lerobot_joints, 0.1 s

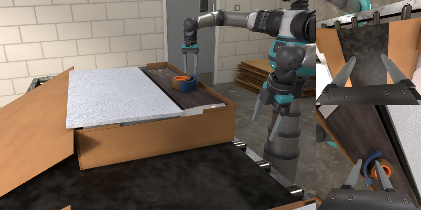R joints 104 79 -106 115 -88 87 -19, 334 -330 303, -1 0 -100, 81 -59 -1, 40. L joints 78 77 -83 98 104 -81 18, 370 322 283, 0 -30 -95, 0 95 -30, 80. Torso joints 291. Camera 866 943 647, -25 -90 -36, -96 28 -4
{"right_j1.pos": 103.7, "right_j2.pos": 79.4, "right_j3.pos": -105.9, "right_j4.pos": 114.6, "right_j5.pos": -88.4, "right_j6.pos": 87.2, "right_j7.pos": -19.0, "right_grip.pos": 50, "left_j1.pos": 78.2, "left_j2.pos": 77.5, "left_j3.pos": -82.6, "left_j4.pos": 97.9, "left_j5.pos": 103.6, "left_j6.pos": -80.6, "left_j7.pos": 18.3, "left_grip.pos": 100, "t1.pos": 291.0}

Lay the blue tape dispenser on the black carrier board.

{"right_j1.pos": 102.5, "right_j2.pos": 81.9, "right_j3.pos": -106.0, "right_j4.pos": 114.9, "right_j5.pos": -89.6, "right_j6.pos": 86.3, "right_j7.pos": -11.8, "right_grip.pos": 44, "left_j1.pos": 78.2, "left_j2.pos": 77.5, "left_j3.pos": -82.6, "left_j4.pos": 98.0, "left_j5.pos": 103.6, "left_j6.pos": -80.6, "left_j7.pos": 18.4, "left_grip.pos": 100, "t1.pos": 291.0}
